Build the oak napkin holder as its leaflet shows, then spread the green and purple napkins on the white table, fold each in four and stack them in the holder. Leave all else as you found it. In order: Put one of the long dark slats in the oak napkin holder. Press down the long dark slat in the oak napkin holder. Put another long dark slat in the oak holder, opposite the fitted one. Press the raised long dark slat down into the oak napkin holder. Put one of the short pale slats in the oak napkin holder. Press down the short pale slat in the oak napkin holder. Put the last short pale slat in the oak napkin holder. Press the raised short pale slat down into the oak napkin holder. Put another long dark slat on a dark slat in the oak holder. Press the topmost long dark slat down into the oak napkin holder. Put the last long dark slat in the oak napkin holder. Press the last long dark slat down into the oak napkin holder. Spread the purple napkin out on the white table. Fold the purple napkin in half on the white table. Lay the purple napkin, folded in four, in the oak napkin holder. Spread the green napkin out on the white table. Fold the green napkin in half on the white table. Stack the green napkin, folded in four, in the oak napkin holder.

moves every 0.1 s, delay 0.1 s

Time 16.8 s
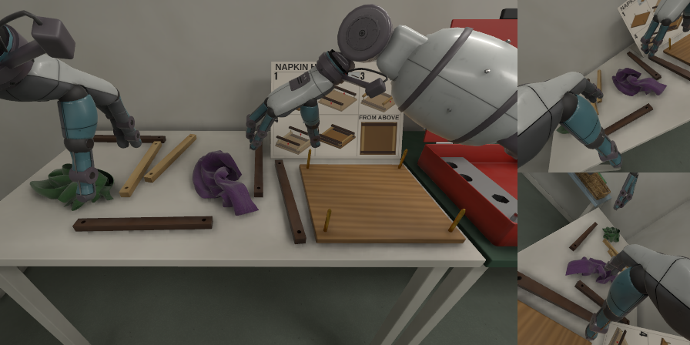C535 R516569378498597522400498497119t521486652i530630654m506630654e626554306 L443553335500600501500501400119t522514652i530370654m506370654e344546271 E500535

R505494489489502499500e496500503
R504495491491501499500e496501503
R503496493493501499500e497500502
R503496495495501499500e498498502
R502497496496500499500e499499501
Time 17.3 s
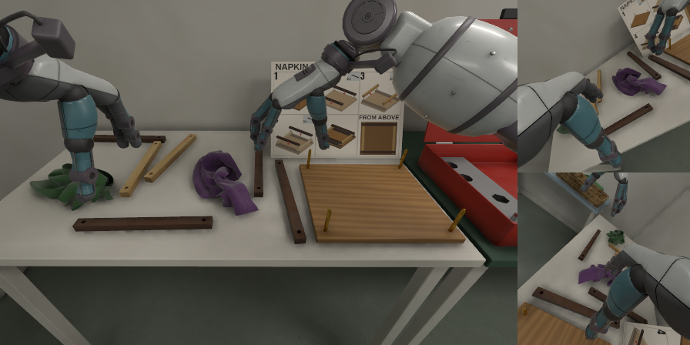C535 R519566372499600503400499500119t521486652i530630654m506630654e624553307 L443553335500600501500501400119t522514652i530370654m506370654e344546271 E500535

Re499500501
hold
hold
hold
R500500499500506500500t500502501i500498501m500497500
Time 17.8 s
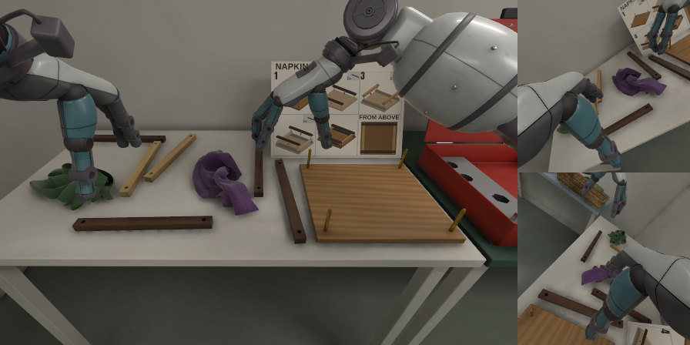C535 R520565371500600500400500500119t521486652i530630654m506630654e624553307 L443553335500600501500501400119t522514652i530370654m506370654e344546271 E500535

R500500498500511500500t500506501i500494501m500494500
R500500497500515500500t500509501i500491501m500491500
R500500497500518501500t500510501i500490500m500489500
R500500496501519501500t500511500i500490500m500489500
R500500496501518500500t500511500i500490500m500489500
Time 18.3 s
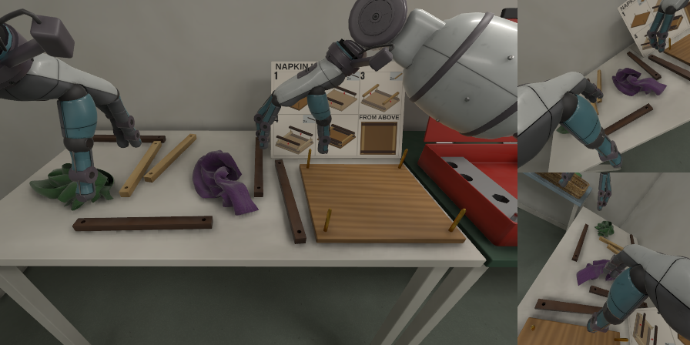C535 R519565369500600500403500525101t522497653i530618655m506619654e628552304 L443553335500600501500501400119t522514652i530370654m506370654e344546271 E500535

R500499497500518500500t500511500i500490500m500489500
R500500497500519500500t500511500i500489500m500489500e509493493
R500500497500519500500t500511500i500489500m500489500
R500499496500518501500t500510500i500489500m500489500
R500500496501518501500t500510500i500489500m500489500
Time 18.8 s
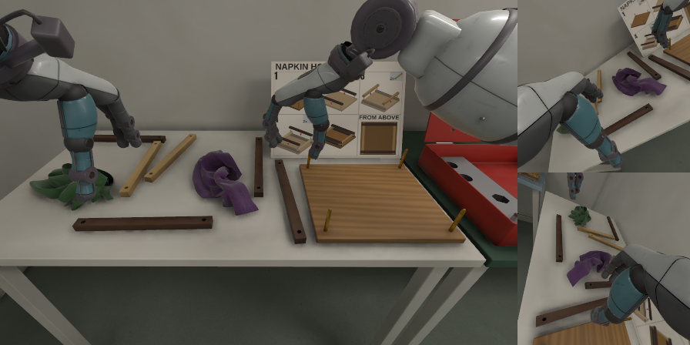C535 R519565368500600500418500558068t522514653i530602655m506602654e633549300 L443553335500600501500501400119t522514652i530370654m506370654e344546271 E500535

R500501497501519500500t500509500i500489500m500488500
R500500497500519500500t500509500i500489500m500489500
R499500497500518500500t500509500i500495500m500495500e499492501
R499500496500518500500t500503500i500496500m500497500
R500500496500519500500t500503500
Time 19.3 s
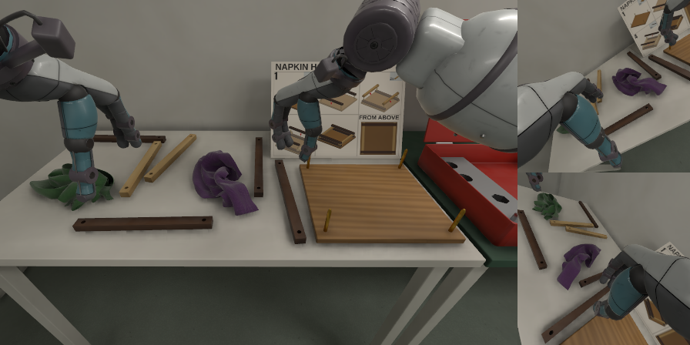C535 R519566366500600500443500582040t522527653i530587655m506588655e634547299 L443553335500600501500501400119t522514652i530370654m506370654e344546271 E500535

R500500497500519500500i500497499m500498499
R500500498500519499500t500510498i500493498m500496499
R500501498500518499500t500501500i501500500m499500500
R499501498500518500500i500502501m500501501
R499501499500519500500t500497501i500504501e490493509
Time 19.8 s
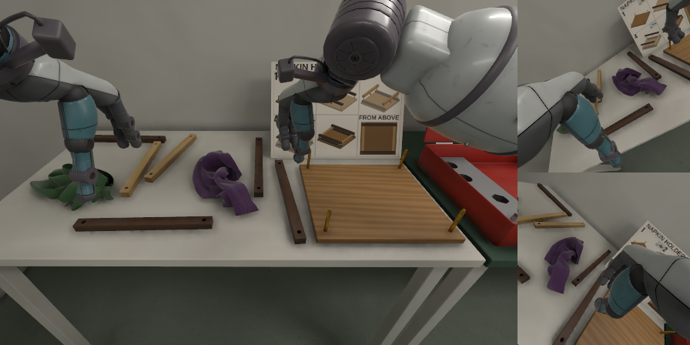C535 R520566364500600500476500597031t522532653i530583654m506585654e632545302 L443553335500600501500501400119t522514652i530370654m506370654e344546271 E500535

R500501500500519499500
R499501501500518499500
R499502502500518500500
R500503502500519500500
R500503502500519499500e486486510
